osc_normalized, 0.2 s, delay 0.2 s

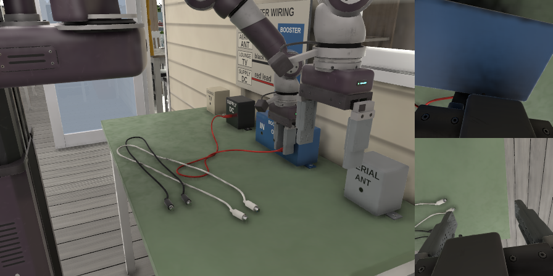R 356 -376 951, 0 0 -100, 0 -100 0, 94. L 512 -59 807, 1 0 -100, -1 -100 0, 30. Base. Camera 5 -737 1145, 36 86 -35, 92 -39 -2

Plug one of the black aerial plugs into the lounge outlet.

[0.000, 0.000, 0.000, 0.000, 0.000, 0.000, -1.00, -0.078, -0.003, 0.087, 0.000, 0.000, 0.000, 0.35, 0.000, 0.000, 0.000]
